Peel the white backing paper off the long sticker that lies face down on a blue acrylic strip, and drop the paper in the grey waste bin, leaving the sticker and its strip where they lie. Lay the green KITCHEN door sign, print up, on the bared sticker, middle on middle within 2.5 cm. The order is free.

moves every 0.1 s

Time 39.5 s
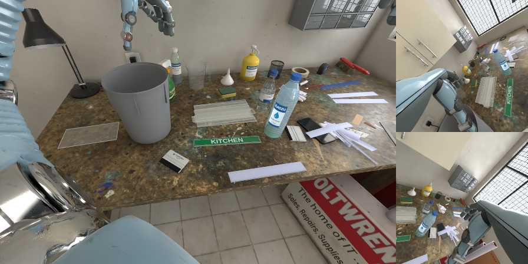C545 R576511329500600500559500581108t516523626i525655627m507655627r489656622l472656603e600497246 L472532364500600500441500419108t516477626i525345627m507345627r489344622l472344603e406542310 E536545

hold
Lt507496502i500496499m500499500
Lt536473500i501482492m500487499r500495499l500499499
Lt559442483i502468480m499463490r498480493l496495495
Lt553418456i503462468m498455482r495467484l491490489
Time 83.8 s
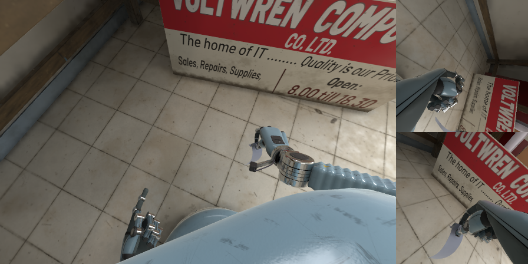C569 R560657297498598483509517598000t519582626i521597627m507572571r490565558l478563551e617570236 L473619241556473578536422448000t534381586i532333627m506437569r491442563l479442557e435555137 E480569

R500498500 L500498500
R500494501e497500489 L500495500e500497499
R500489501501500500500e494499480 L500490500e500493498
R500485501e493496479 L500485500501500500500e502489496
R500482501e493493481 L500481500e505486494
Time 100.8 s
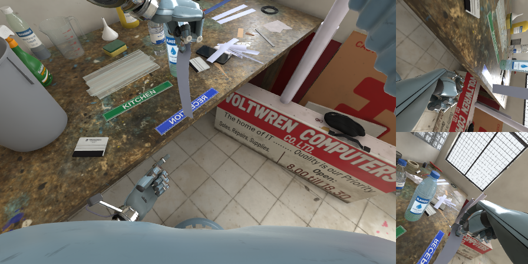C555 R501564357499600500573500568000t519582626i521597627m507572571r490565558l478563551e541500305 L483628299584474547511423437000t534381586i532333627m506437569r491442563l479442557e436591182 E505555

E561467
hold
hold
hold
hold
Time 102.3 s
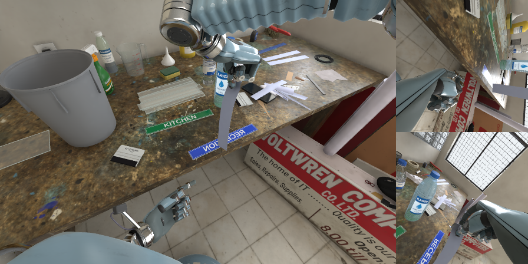C549 R528566352500600500586500551000t519582626i521597627m507572571r490565558l478563551e556502293 L498631299592474528497423437000t534381586i532333627m506437569r491442563l479442557e427593195 E517549

hold
R500507506500507500500e486504503
R501515512500515500500e472510506
R502521514500517500500e470518508
R504524512500515500500
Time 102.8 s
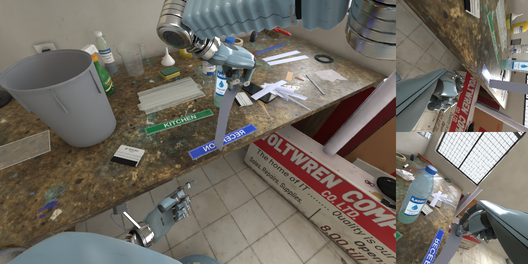C549 R528571356499600500592501538000t519582626i521597627m507572571r490565558l478563551e547507295 L498631299592474528497423437000t534381586i532333627m506437569r491442563l479442557e427593195 E517549

R509526509500509500500
R513528507
R514530506
R513530505501500500500
R513529503
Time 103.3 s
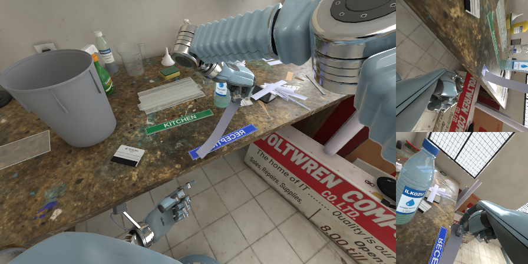C549 R534588361499600500596501527000t519582626i521597627m507572571r490565558l478563551e546519298 L498631299592474528497423437000t534381586i532333627m506437569r491442563l479442557e427593195 E517549

R513529503
R514529503
R514530503
R513530503
R512529502
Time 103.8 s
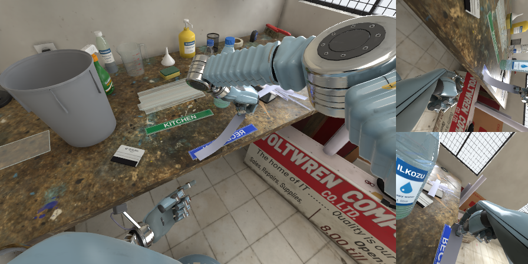C549 R541604362499600500596501527000t519582626i521597627m507572571r490565558l478563551e550529299 L498631299592474528497423437000t534381586i532333627m506437569r491442563l479442557e427593195 E517549

R510525502
R508521502
R506515502
R505511500
R503505500
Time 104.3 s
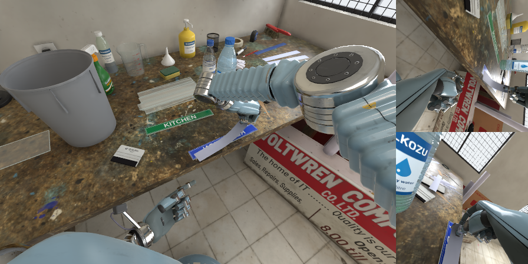C549 R546615363499600500596501528000t519582626i521597627m507572571r490565558l478563551e551536299 L498631299592474528497423437000t534381586i532333627m506437569r491442563l479442557e427593195 E517549

hold
hold
hold
R501506500500501500500
R501512500500503500500
R501515500500503500500
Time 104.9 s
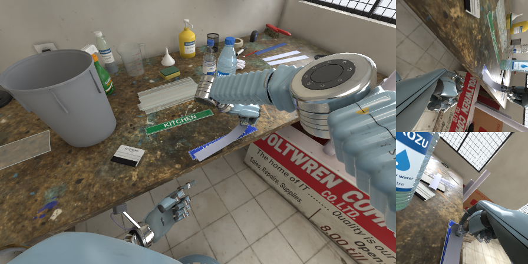C549 R546617364499600500596501526000t519582626i521597627m507572571r490565558l478563551e549539299 L498631299592474528497423437000t534381586i532333627m506437569r491442563l479442557e427593195 E517549

R501514500500503500500
R501512500500503500500
R501509500
R501507500500501500500
R501505500t498513494m500499498
